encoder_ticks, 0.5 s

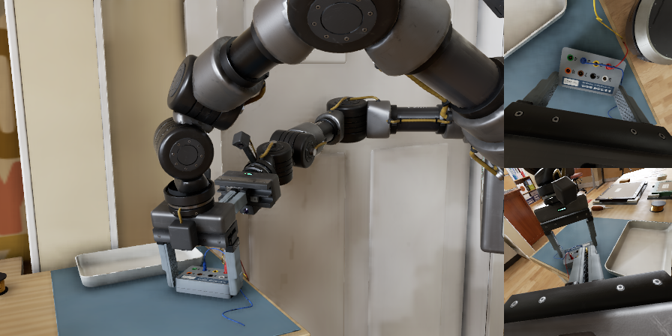R joints 92 -8 -103 75 -3 3 -85, 531 314 92, 9 96 -28, 100 -9 0, 4. L joints -41 133 23 102 -47 32 54, 501 424 22, 2 -21 -98, -100 -9 0, 90. Torso joints 451. Camera 147 992 297, 42 -89 -16, -90 -43 -2
3095,1960,871,2905,2011,2081,1078,4,1577,3561,2312,3208,1514,2416,2659,90,451

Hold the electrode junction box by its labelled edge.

3080,1910,870,2834,2011,2100,1074,0,1578,3560,2311,3208,1514,2416,2659,80,451
